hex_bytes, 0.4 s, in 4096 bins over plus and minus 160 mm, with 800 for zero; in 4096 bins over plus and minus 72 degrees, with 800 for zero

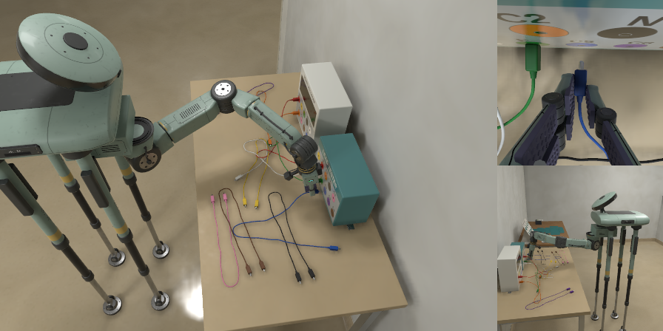R 239 1115 809, 24 97 4, 15 0 -99, 12. Base. Camera 1175, 0 77 64, 100 0 0

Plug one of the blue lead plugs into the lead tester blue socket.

8CE80A82F800800800FFF800800800
